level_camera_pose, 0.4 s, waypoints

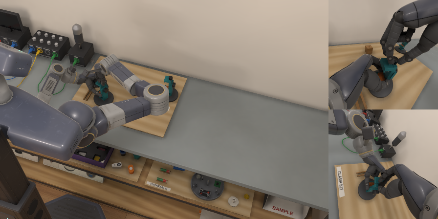R -254 1293 1202, -1 100 -1, -43 0 90, 9, tips 16 35 124, 24 58 125, 6 61 125, -10 42 56, -22 42 51. L -259 1374 1209, 63 61 -47, -60 0 -80, 28, tips 15 -26 124, 24 -68 125, 7 -70 125, -10 -43 56, -22 -42 50. Base. Camera 2255, 2 78 63, 100 -3 0
R437823551499600499457500590009t500500500i500500500m500500500r500500500l500500500 L435843552563561453440500420028t500500500i500500500m500500500r500500500l500500500 B500500500

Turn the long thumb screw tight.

R437823551500600499519501598000t502524490i497488495m499487494 L435844552563561453440500420013t498481494i499511497m499511496l501501501
